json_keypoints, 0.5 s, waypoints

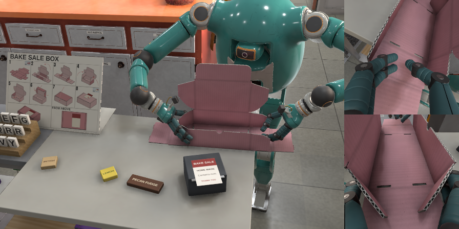R 506 -125 791, -14 84 -53, 98 20 6, 126, tips 0 -77 143, 12 78 143, -12 77 145. L 454 143 805, 15 -70 -70, -82 -49 31, 13, tips 0 16 145, 12 -15 147, -12 -15 147. Base. Camera 1544 290 1600, -75 -36 -55, -40 91 -5
{"right": {"points": [522.8, -224.7, 854.5, 434.5, -139.2, 786.5, 577.4, -109.9, 794.7], "thumb": [0.0, -77.1, 143.0], "index": [11.5, 77.9, 142.9], "middle": [-11.5, 76.7, 144.8]}, "left": {"points": [436.5, 226.7, 889.3, 440.7, 135.1, 810.1, 468.0, 151.4, 799.7], "thumb": [0.0, 15.5, 145.3], "index": [11.5, -15.0, 147.1], "middle": [-11.5, -15.1, 146.7]}, "base": [0.0, 0.0, 0.000]}

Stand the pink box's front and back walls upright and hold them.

{"right": {"points": [521.7, -224.1, 847.4, 433.7, -139.2, 780.1, 572.9, -109.7, 786.3], "thumb": [0.0, -55.7, 149.0], "index": [11.5, 63.7, 148.1], "middle": [-11.5, 49.6, 151.8]}, "left": {"points": [430.0, 259.5, 882.3, 431.1, 172.9, 797.7, 463.8, 179.7, 797.6], "thumb": [0.0, 15.0, 145.5], "index": [11.5, -14.6, 146.9]}, "base": [0.1, 0.1, 0.000]}
